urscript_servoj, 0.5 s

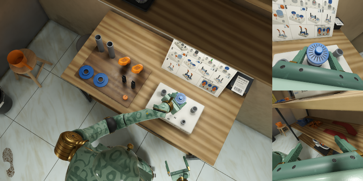R joints -25 21 4 84 132 -53 72, 287 -258 702, 68 63 -37, 70 -71 5, 110. L joints 39 -7 -44 82 14 -70 -134, 594 -88 939, 75 -33 -57, -40 -92 0, 67. Torso joints 354. Base. Camera 144 -47 2266, 26 15 -95, 51 -86 0
servoj([-0.4430, 0.3586, 0.0617, 1.4655, 2.2987, -0.9208, 1.2506]) # right
rq_move(0) # right
servoj([0.6811, -0.1244, -0.7706, 1.4272, 0.2525, -1.2186, -2.3321]) # left
rq_move(100) # left
set_torso([0.354])
set_base([0.000, 0.000, 0.0000])

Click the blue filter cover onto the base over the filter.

servoj([0.6674, -0.1132, -0.7853, 1.4144, 0.2314, -1.1827, -2.3254]) # left
rq_move(123) # left
set_base([0.000, 0.000, -0.0004])
